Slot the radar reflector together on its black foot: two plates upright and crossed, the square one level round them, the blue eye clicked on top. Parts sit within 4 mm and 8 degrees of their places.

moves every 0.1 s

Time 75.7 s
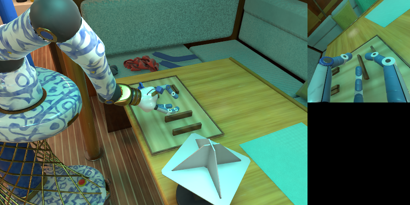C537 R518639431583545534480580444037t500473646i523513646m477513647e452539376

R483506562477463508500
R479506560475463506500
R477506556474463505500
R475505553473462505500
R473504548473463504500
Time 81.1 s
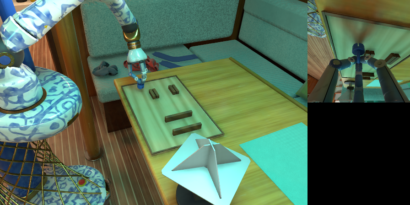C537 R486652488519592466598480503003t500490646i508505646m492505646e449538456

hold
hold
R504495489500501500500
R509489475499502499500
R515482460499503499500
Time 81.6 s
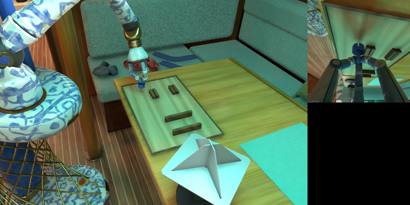C537 R488648483519592465598480501003t500490646i508505646m492505646e448535453

R519477449499504499500e501476465
R521474442499504499500
R521474441499504500500
R521474442498505500500
R522474441498505499500
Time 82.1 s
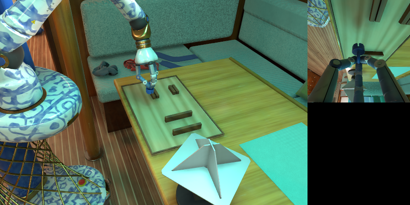C537 R499635454518591462598479494003t500490646i508505646m492505646e447522434

R522473441498504499500
R521474441498504499500
R522474442498505499500
R522474442499505500500m513492492
R522474441499504500500
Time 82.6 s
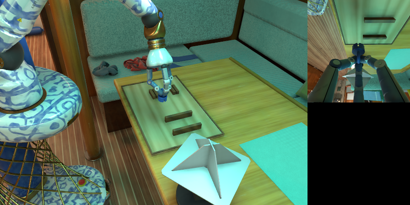C537 R511621421516590459596477487003t500490646i508505646m492505646e443515418

R521474441498504499500
R521474442498504499500
R522473441498504499500e500501476
R522474441498504499500
R522475441498505499500
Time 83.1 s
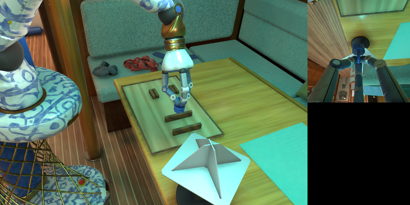C537 R522607389513589456595476480003t500490646i508505646m492504646e442515406

R522474441498505498500
R522474441498504498500
R521477443498504499500i487491491m514492491
R520483446498504499500
R516495458498503499500
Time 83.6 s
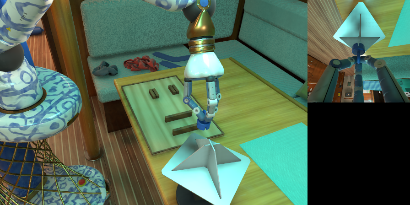C537 R534594358511588453593474473003t500490646i508505646m492504646e448523395

R510506473498502499500
R505506487
hold
R500500500500500499500
hold
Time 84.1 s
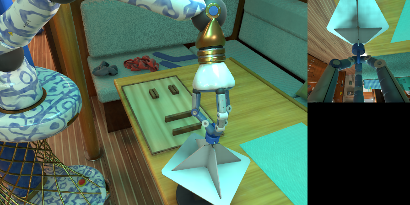C537 R537596350510587451592473471003t500490646i508505646m492504646e451527393

hold
R500504500
R501508499499500500500
R501509498
R500507499
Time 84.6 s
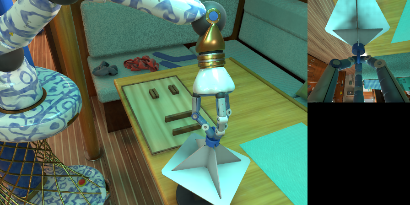C537 R537599350511586451592473471003t500490646i508505646m492504646e451527393

R499507499
R500508500
R500508500
R500507500
R500505500
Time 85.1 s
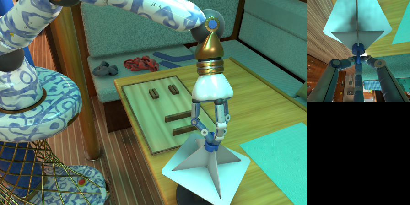C537 R537603350511586451592472471003t500490646i508505646m492504646e452528392

hold
hold
hold
R500499500
R500497500
R500497500
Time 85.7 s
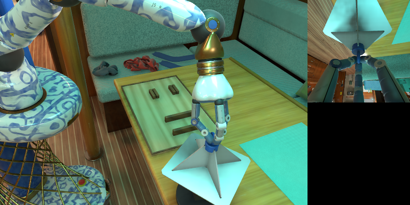C537 R537603350511586451592473471003t500490646i508505646m492504646e452528392

hold
Rm513494492
hold
Rt500508496i490493494m510495494
R499500501t500503499i496498498m503498498
R499501501t500499500i500501500m499500500
Rt500499500i501501500
R500501500t500498500i502500500m499501500
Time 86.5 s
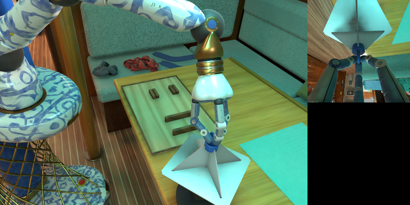C537 R537602350511586451592472471007t500488646i510506647m490505646e452528393

Rt500498499i502501499m498501499
R500499500t500494500i505503500m495503500
R499493504t500489500i510506500m489507499
R498486508t500497500i503502500m496503500
R497476514t500495500i505503500m495503500
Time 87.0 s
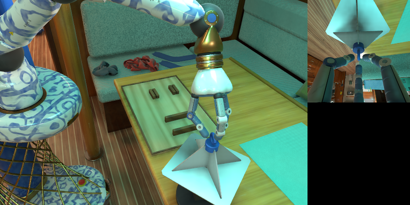C537 R537600352511586451592472471024t500480646i517509646m483510646e451527393

R496468518t500492501i508505501m493504501
R496467518t500486501i513507501m488507501
R496472515t500483500i515509500m485508500
R498484509t500483500i516509500m484509500
R499495503
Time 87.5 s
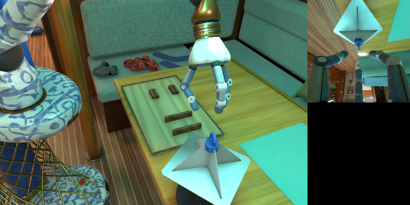C537 R535585360511586451592472472064t500459647i534520647m466520647e447521398

hold
hold
hold
hold
hold
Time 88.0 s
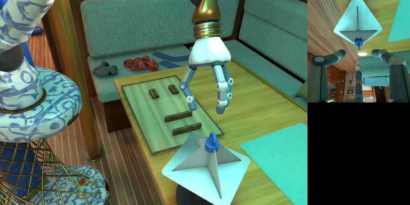C537 R535585360511586451592472471073t500456647i539522647m461522647e447521398

hold
hold
hold
hold
hold
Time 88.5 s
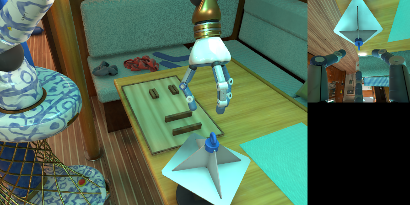C537 R535585360511586451592472471073t500456647i539522647m461522647e447521398

done
